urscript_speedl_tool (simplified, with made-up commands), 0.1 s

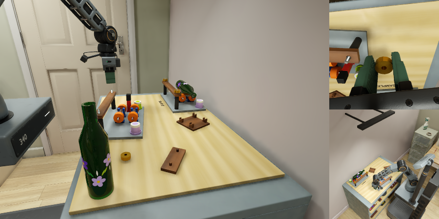R -242 182 808, 0 100 0, -32 0 95, 26. Base. Camera 317, 0 37 93, 100 -1 0

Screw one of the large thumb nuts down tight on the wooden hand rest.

speedl(in_tool([0.013, -0.145, -0.002, 0.01, 0.01, -0.60]), a=5)
rq_move(201)
set_base([0.000, 0.000, 0.00])
